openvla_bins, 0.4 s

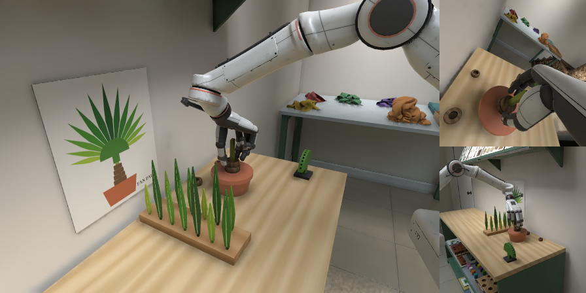R 44 40 884, 1 91 41, 70 -30 65, 56, tips 21 28 177, 34 105 178, 9 105 178, -14 57 89, -30 55 80. Base. Camera 1315, -1 -91 -40

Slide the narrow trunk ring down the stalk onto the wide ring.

128 82 108 128 128 128 107 128 128 128 128 128 128 128 128 128 128 128 131 128 128 130 128 128 128
